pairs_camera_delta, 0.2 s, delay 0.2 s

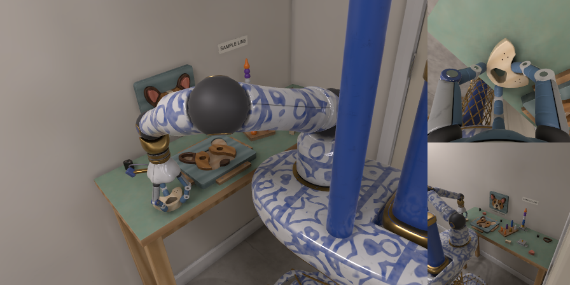R -125 168 896, 13 84 52, 48 -51 71, 49, tips 0 -32 147, 29 16 146, -28 16 146. Base. Camera 622, -12 -84 -52

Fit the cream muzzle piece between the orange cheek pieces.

position x=+2 y=-29 z=-8 rotation rx=-1.0 ry=-6.8 rz=-4.3 grip=-16 thumb thumb_x=+0 thumb_y=+7 thumb_z=-2 index index_x=-9 index_y=-5 index_z=-3 middle middle_x=+9 middle_y=-4 middle_z=-2
